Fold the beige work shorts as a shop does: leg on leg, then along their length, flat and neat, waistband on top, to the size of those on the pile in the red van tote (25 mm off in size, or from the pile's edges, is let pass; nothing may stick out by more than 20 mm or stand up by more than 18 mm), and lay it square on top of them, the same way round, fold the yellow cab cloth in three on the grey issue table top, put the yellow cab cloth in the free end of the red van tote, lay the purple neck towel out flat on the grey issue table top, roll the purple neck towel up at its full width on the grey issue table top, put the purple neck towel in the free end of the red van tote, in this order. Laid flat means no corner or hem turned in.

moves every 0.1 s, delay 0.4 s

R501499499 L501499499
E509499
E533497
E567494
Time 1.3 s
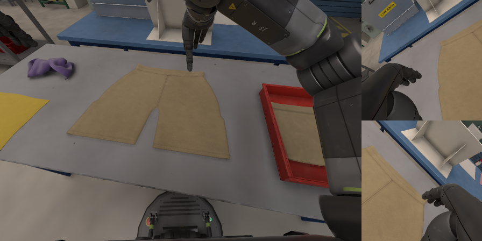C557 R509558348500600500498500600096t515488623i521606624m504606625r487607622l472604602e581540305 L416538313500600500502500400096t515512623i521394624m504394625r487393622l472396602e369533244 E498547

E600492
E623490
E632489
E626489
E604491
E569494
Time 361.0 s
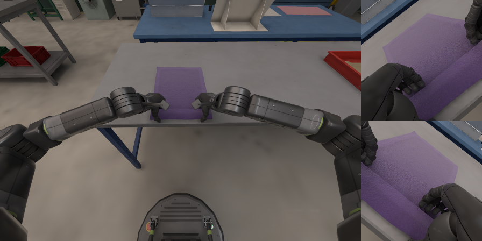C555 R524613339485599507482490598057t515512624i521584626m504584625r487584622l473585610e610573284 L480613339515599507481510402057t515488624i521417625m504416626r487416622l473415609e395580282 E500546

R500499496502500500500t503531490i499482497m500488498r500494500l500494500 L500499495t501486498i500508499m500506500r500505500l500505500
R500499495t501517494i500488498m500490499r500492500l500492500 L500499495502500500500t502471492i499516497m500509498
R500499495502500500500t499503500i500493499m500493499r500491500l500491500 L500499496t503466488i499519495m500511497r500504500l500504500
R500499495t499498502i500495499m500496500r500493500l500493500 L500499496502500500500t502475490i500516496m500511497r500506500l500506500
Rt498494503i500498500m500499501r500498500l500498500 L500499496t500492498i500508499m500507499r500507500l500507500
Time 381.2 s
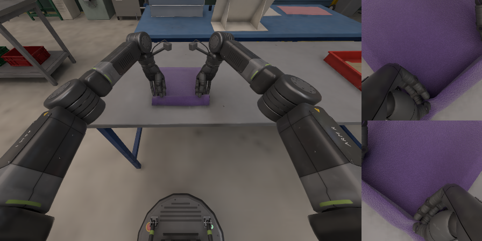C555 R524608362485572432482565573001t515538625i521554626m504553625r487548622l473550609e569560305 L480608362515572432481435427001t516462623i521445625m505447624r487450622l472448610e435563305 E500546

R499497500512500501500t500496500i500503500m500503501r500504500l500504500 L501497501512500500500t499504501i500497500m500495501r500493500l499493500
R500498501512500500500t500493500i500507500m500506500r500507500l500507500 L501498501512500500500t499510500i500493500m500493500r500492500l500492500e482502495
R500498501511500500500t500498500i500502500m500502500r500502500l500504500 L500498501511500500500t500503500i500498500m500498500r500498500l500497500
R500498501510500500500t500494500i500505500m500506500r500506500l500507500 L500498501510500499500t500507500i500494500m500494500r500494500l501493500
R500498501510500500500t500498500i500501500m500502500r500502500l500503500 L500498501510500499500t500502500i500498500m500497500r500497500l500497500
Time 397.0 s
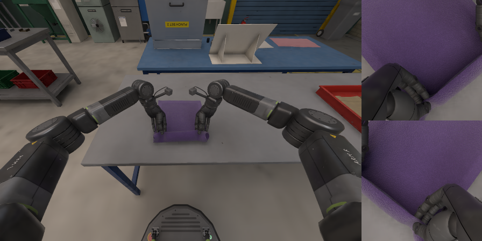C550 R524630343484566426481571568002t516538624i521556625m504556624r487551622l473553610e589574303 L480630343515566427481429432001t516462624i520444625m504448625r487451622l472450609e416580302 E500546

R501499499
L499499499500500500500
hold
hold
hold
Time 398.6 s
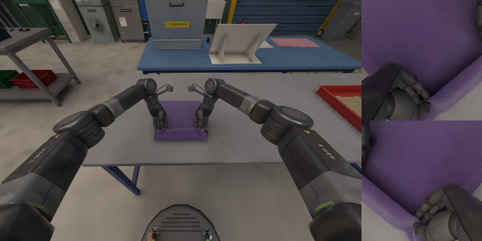C550 R525634349484556419481579558002t516538624i521555625m504555624r487551622l473553610e575575306 L480634349516556419481421442001t516462624i521444625m504448625r487452622l472450609e430579306 E500546

R500500500502500499500 L500500500503500500500
R500500499506500499500 L500499499507500500500
R501499499511500500500t501512496i500494498 L500498498511500500500t500489496i499506498m500501499r500498500l500498500e477499495
R501498497514500500500i500495499m500499500 L500497497514500500500t499496499i500502500m500497500r500494500l499495500
R501497497516500500500t500509498i500496499m500499500r500501500l500501500e529495493 L500496497516500500500t499501500i500499500m500495500r501492500l500493500
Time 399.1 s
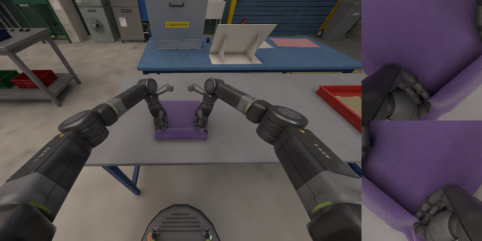C550 R524634350485557419481579559002t516538624i521555625m504554624r487551622l473553610e575575307 L480635350515556419481421442000t516462624i521444625m504449625r487452622l472450609e431579306 E500546

R500497497516500500500t500502499i499500500m500502500r500505500l499505500 L500496497516500500500t499503500i500499500m500495500r500492500l501493500
R500496498516500501500t499498500i500502500m500503500r500507500l499508500 L500496498516500500500m500495500r500495500l501495500
R499496498516500501500t499497500i500503500m500503500r500506500l500505499 L500497498516500500500t499503500i500499499m501495500r500496500l500496500
R500496498516500500500t499497500m500502500r500504500l500504500 L500497498516500500500m500498500r500498500
R500496497516500500500t499496500i500503500m500503500r500503500l500504500 L500497497516500500500t499504500i500497500m500498500r500497500l500497500
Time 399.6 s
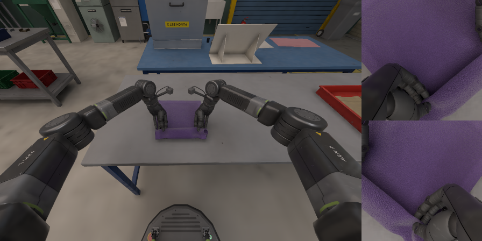C550 R525634350485573434481564575003t516538624i521556625m504556625r487553622l473555610e587574303 L480634350515573434481436425006t516463624i521442626m504444625r488444622l472443609e418579303 E500546

R500497497516500500500t499496500r500503500 L500497498516500500500t500502500l500497500
R500498498516500501500t500497500i500503500m500502500r500503500l500503500 L500497498516500500500t500503500i500497500m500497500r500497500l500496500
R500498499515500501500t500497500i500503500m500503500r500504500l500503500 L500497499515500500500t500502500i500497500m500497500r500497500l500496500
R500497499515500500500i500503500l500503500 L500497499515500500500t500502500i500497500r500497500
R499497499515500500500t500496500i500504500m500504500r500504500l500505500e510498494 L500498499514500499500t500504500i500496500m500496500r500496500l500496500
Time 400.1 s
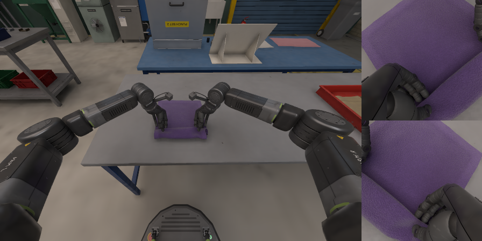C550 R525633350485588455481542589013t515532624i521560625m504561625r487561622l472563609e597573299 L480634350515588455481458411014t515468624i521439625m504439625r487439622l472437609e408580298 E500546

R500498500514500500500t500498500l500503500 L500498500514500499500t500503500m500497500l500498500
R500498500512500500500t500496500i500504500m500504500r500504500l500503500 L500498500512500500500t500504500i500497500m500496500r500497500l500497500
R500498500509500500500i500502500m500502500 L500498500509500500500t500502500r500498500e494500496
L500499499505500500500
R500499499 Li500499500
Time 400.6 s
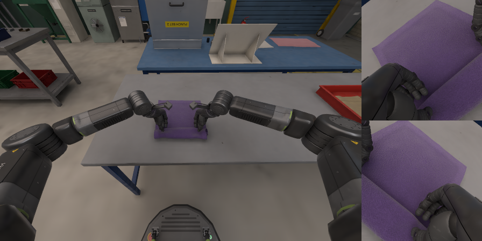C550 R524633351485596479481518596022t515528624i521565625m504566625r487566622l472568609e603573295 L480633351516596478481481404023t515472624i521435625m504434625r487434622l472432609e402581294 E500546

hold
hold
hold
R500495499501500500500t500499500i500502500m500502500r500501500l500502500 Lt500501500
R499491498502500500500t500497500i500503500m500503500r500502500l500504500
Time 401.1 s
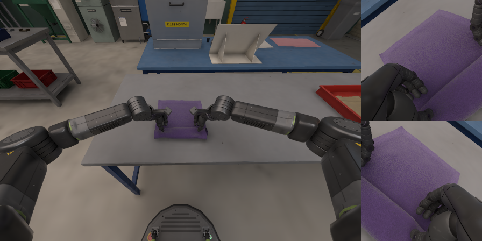C550 R524633352485598486481511598027t515526624i521567625m504568625r487569622l472570609e605573294 L480633352515598487481490402027t515474624i521432625m504432625r487432622l472430609e400581292 E500546

R499488497503500500500t500496500i500504500m500504500r500503500
R499489495504500500500
R500492494505500500500t501496500i500504500m500504500r500504500l501504500
R500494492506500500500i500502500l501503500
R500497491506500500500t500495500i500505500m500505500r500505500l500505500
R500498490505500500500t500497500i500502500m500502500r500502500l500502500 Lt500499500
R500499490505500500500t500495500i500505500m500505500r501505500l500505500
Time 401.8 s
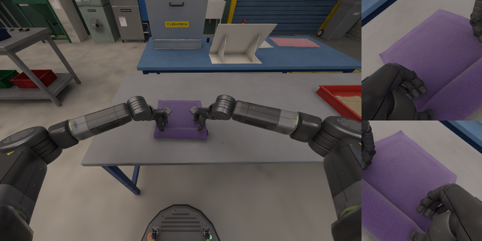C550 R524629351485598490481507598035t514522624i521572625m504572625r487572622l472574609e606573293 L480633352515598486481489402028t515475624i521432625m504432625r487432622l472430609e400581292 E500546

R500498489506500500500t500498500i500502500m500502500r501502500l500502500
R500499489508500500500t500495500i500505500m500505500r500505500l500505500
R500501489510500500500t500498500i500502500m500502500r500502500l500502500
R500503489512500500500t500495500i500504500m500504500r500505500l500504500
R500505489514500500500r500503500
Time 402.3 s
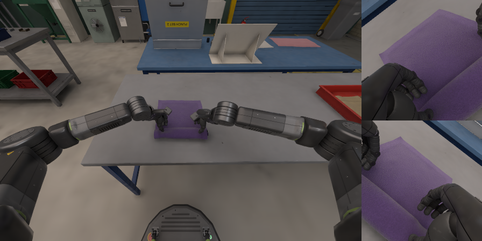C550 R524628347485599500481497598047t515516624i521577625m504578625r488578622l473580609e609574290 L480633352515598486481489402027t515474624i521432625m504432625r487432622l472430609e400581292 E500546

R500508490515500500500e505515488
R500510492515500500500t501500500
R500509495513500500500
R500508497510500500500
R500504499
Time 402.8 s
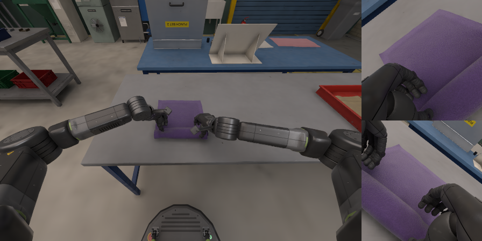C550 R524629343485597518481479596057t515511624i521582625m504583625r488583622l472585609e612580285 L480633352515598486481489402027t515474624i521432625m504432625r487432622l472430609e400581292 E500546

hold
hold
Rt499500500
hold
L500497499t500502500i500499500m500499500r500498500l500498500
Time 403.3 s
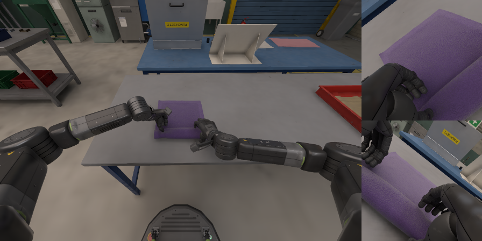C550 R524634342485593534481464591057t516511624i521583625m504583625r488583622l472585610e612586282 L480633352515598486481489402027t515474624i521432625m504432625r487432622l472430609e400581293 E500546

L501493499501500500500
L501490498503500500500t500505500i500496500m500497500r500496500l500496500
L501489496504500500500t500503500i500497500m500497500
L500490494505500500500t500504500i500495500m500495500r500496500l500495500
L500493493505500500500t500503500r500497500
L500496492505500500500t500505500i500495500m500495500r500495500l500496500
L500497491505500500500l500497500
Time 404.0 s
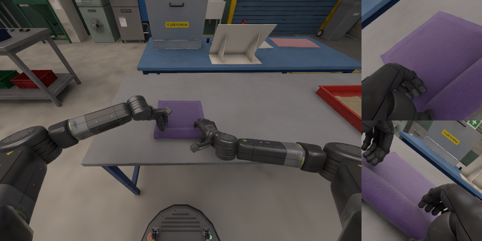C550 R524634342485593534481464591057t515511624i521583625m504583625r488583622l472585610e612586282 L481631352515598489481492402033t515477624i521430625m504430625r487429622l472427609e400581292 E500546

L500498490505500500500t500504500i500496500m500496500r500496500l500496500
L500498489506500500500t500504500i500497500m500497500r500497500l500496500
L500499489507500500500t500505500i500496500m500496500r500496500l500496500
L500499489508500500500m500497500l500497500
L500501489511500500500t500504500i500496500m500496500r500496500l501497500
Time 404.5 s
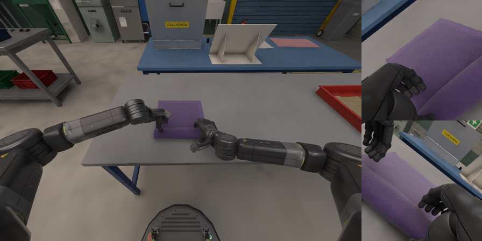C550 R524634342485593534481464591057t515511624i521583625m504583625r488583622l472585610e612586282 L481629349515599497481500402045t515483624i521423625m504423625r487423622l472421609e397581290 E500546

L500504488513500500500l501497500
L500507489515500500500l500498500
L500509491515500500500
L500510493514500500500l500501500
L500509496511500500500e498511491
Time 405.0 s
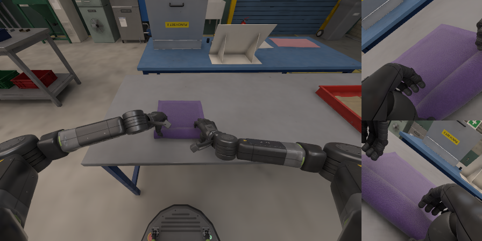C550 R524634342485593534481464591057t515511624i521583625m504583625r488583622l472585610e612586282 L481629345515598511481514403056t515489624i521418625m504418625r487417622l472415609e394585285 E500546

L500506498508500500500
R500499499 L500502499
R500499499
Lt500499500
hold
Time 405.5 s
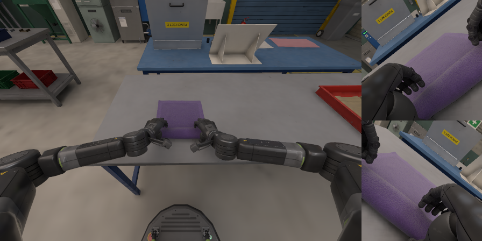C550 R524633342485593534481464591057t515511624i521583625m504583625r488583622l472585610e612586282 L481633342515594532481534408058t515490624i521417625m504417625r487416622l473415609e393592280 E500546

Rt500501500r500498500l500499500 Li500501500r500502500l500501500
R500500499t501505500i500497500m500499500 L500500500t501495500i500503500m500501500
Rt500502500m500498500 L500501500t500498500m500502500l500502500
R500501500t500502500i500498500m500499500r500495500l500494500 L500502500t500498500i500501500m500501500r500503500l500503500
R500502500t500506500i500497500m500497500r500494500l500493500 L500502500t500494500i500503500m500502500r500505500l500505500
R500502501t501511499i499495499m500496499 L500501500t500496500i500504500m500505500
Rt501511499i499494500r500497500 L500501501t500496500i500505500r500505500l500504500
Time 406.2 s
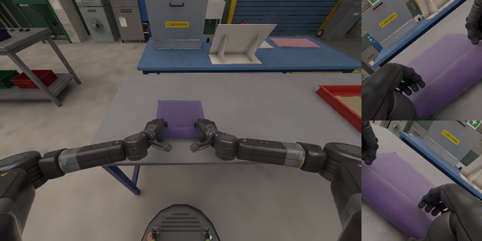C550 R524634342485593534481464591052t515514624i521580625m504582625r488582622l472584610e612586282 L481634343515593534481536409054t515487624i521419625m504417625r487418622l473416609e393592279 E500546

R500500501t500509499i500494500m500496500r500496500l500497500 L500500501t500498500i500504500m500505500l500503500
R500500501501500500500t500507499i500494500m500495500r500495500l500496500 L500500501501500500500t500496500i500505500m500505500r500505500l500505500
R500500501t500506499i500495499m500495500r500495500l500495500 L500499501t500496500i500504500m500505500
R500500502502500500500t500505499i500495499m500495499r500495500l500495500 L500500502502501500500t500498500i500501500m500501500r500504500l500504500
R500500502t500504500i500496500m500496500r500496500l500496500 L500499502t500494499i500503500m500501500r500504500l500504500
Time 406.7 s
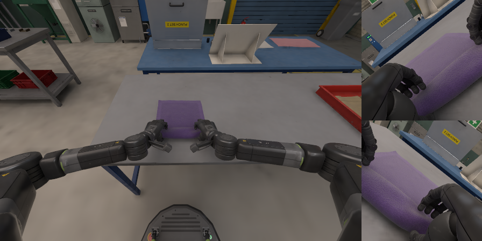C550 R524635343485593534481464591035t516525623i521574625m504577625r488575622l472577610e612586282 L481635343515593534481536409043t515482624i521424625m504423625r487425622l473423609e393592279 E500546

R500499502t500504500i500496500m500497500r500497500l500496500 L500500502501500500500t501489498i500506499m500503499r500504500l500504500
R500498503496500500500i500497500m500497500r500497500 L500499503496499500500t501489498
R500498505490500500500t500504499i500496499m500497500r500497500l500496500 L500498505490500500500t500492498i500505499m500504499r500503500l500503500
R500497506486500500500t500504499m500496500r500496500 L500496506486500500500t500495499i500504500m500503500r500503500l500503500
R500497506485500500500t500504499i500497500l501497500e497480514 L500496506485500500500t500496499m500503500r500503500l500503500
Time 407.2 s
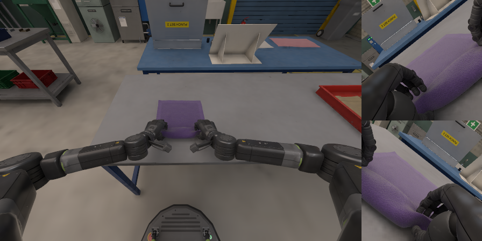C550 R524635344485592536481462590021t516532623i521567625m504570624r488568622l472570610e611587282 L481635344516592535480538410030t516474624i521430625m504428625r487431622l472429609e393593279 E500546

R500496505485500500500i500497500 L500496505485500500500i500503500r500503500
R500496506485500500500t500503499m500498500r500498500l500498500 L500496505485500500500t500497500i500503499m500503500l500502500
R500495506485500500500t500504500i500497500r500498500l500498500 L499495506485500500500t500497500i500503499r500502500l500502500
R500494506485500500500m500498500 L500495506485500500500t500496500i499503500m500503500r500502500l500502500
R500495504487500500500i500497500m500498500r500498500l500498500 L500495505488500500500i499503500r500502500l500502500e506486512
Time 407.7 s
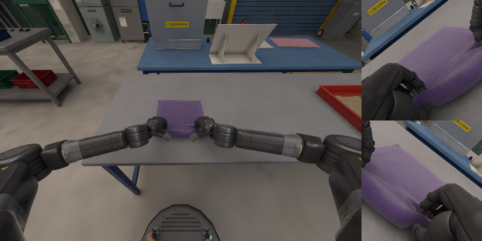C550 R524634346485598516481481596014t516536622i521563624m504566624r488563622l473565610e610580287 L481634346516598516481519404017t516466622i521435625m504432624r487435622l472433609e395587285 E500546

R500496503491500500500t500502500r500497500l500497500 L500496503491500500500t499496499i500504500m500503500r500502500l500503500
R500497501495500500500t499500500i500499500r500497500 L500497501495500500500i500504499r500503500
Rt499499500m500499500r500497500l500498500 Lt499499500i500503500l500502500
Rt499498500 Lt499501501i500501500r500502500l500502500
Lt499501501
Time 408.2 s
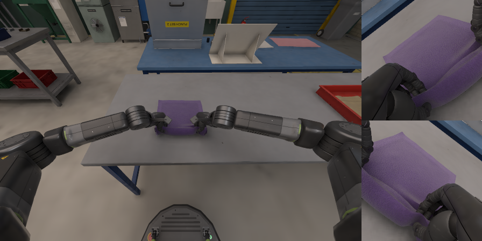C550 R524633348485599494481503598009t516537623i521561625m504563625r488560622l472562610e607574292 L481633348516599495481498402013t516464623i521438625m504436625r487438622l472437609e397581290 E500546

Rt500498501i500501501 Lt499501500r500502500l500502500
hold
R500499499499500500500i500501500 L499499499499500500500t500501500
R500498500497500500500i500499500m500500501r500499500l500499500 L499498500496500500500
R500497501493500500500 L499496501493500500500
R501496502490500500500 L500495502490500500500
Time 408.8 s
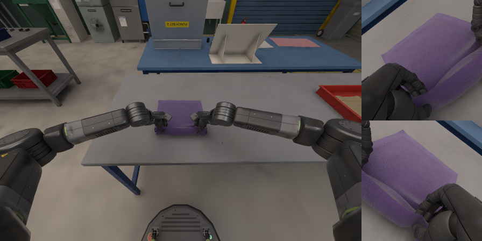C550 R524632348485599493481504598013t515534624i521561625m504562624r488558622l472560610e607573292 L481633348516599493481496402014t516467624i521438625m504437625r487442622l472440609e398581291 E500546

R500495502488500500500m500499500r500499499l500499500 L500496502488500500500t499500500
R500495503487500500500 L500496503487500500500
R500496503486500500500r500499500 L500497503487500500500
R501497504487500500500l500499500 L499497504487500500500
R500497504487500499500 L499497504487500500500
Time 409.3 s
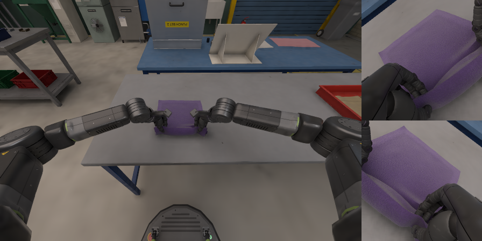C550 R524632348484597483481514597013t515533624i521561626m504562625r488557622l472559610e605571294 L480632348516597482481486403015t516468624i521438625m504437625r487442622l472441609e400579293 E500546

R500498504487500500500 L499497504487500500500
R500499504487500500500 L500498504487500500500
R501499505487500500500 L500499505487500500500
R501499505487500499500e482496510 L500499505487500501500
R500499505487500500500 L499500505487500501500i500500501
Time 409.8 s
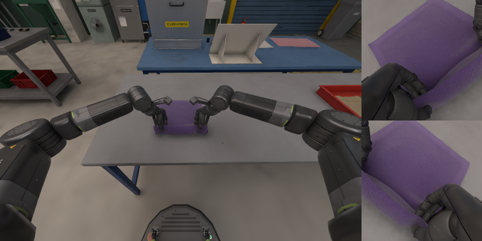C550 R524630349485591461481536591013t515533624i521561626m504561625r488556622l472558610e599570298 L480631350516591461481464409016t515468624i521438625m504437625r487442622l472441609e406577297 E500546

R500500506487500500500 L499500506487500500500
R500501506487500500500 L499500506487500500500m500500501
R500501507487500500500 L500500507487500500500i500501499r500501500
R500501507488500500500 L500501507488500500500l500501500
R501502509488500500500 L500503509488500500500m500501500
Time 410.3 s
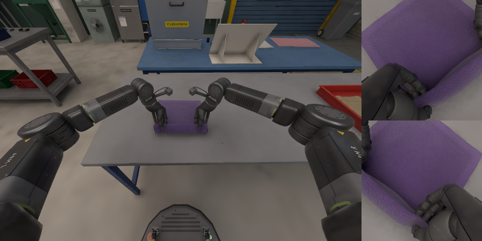C550 R525630351484580442481555581013t515533624i521561626m504561625r488556622l472557610e591570303 L480630351515580442481445419016t515468624i521438626m504437625r487442622l472441609e415576302 E500546

R501504510488500499500 L500504510488500500500
R500504511489500499500 L500504510488500500500
R500503508491500500500 L499503508491500500500
R500501504494500500500 L499501505494500500500
hold
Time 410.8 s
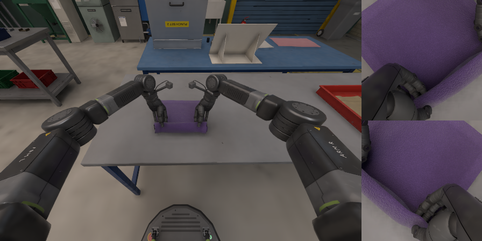C550 R525631355484566426481571568013t515533624i521561626m504561625r488556622l472557610e576571307 L480631355515566426481429432016t515468624i521438625m504438625r487443622l472442609e429575307 E500546

hold
hold
hold
hold
hold
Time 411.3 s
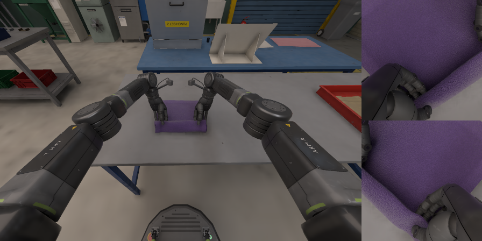C550 R525632357484557419481579559013t515533624i521561626m504561625r488556622l472557610e563571309 L480632358516557419480421441015t515468624i521438625m504438625r487443622l472442609e443573309 E500546

L500498497
hold
hold
hold
R500499501501500500500 L500499500501500500500
R500499503502500500500 L500499502502500500500
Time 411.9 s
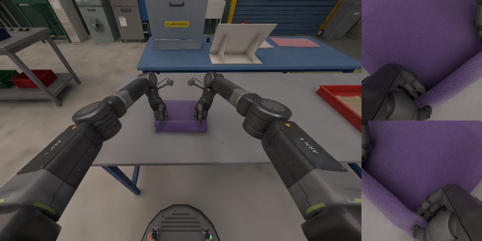C550 R525632358485557419481578559013t515533624i521561626m504561625r488556622l472557610e563571309 L480632358515557419481422441015t515468624i521438625m504438625r487443622l472442609e442573309 E500546

R500499505503500500500 L500499504504500500500
R501500505505500500500 L500499506505500500500
R500499504509500500500 L500499505509500500500
R500498503512500500500 L500498504512500500500
R501497502514500500500 L499498502514500500500
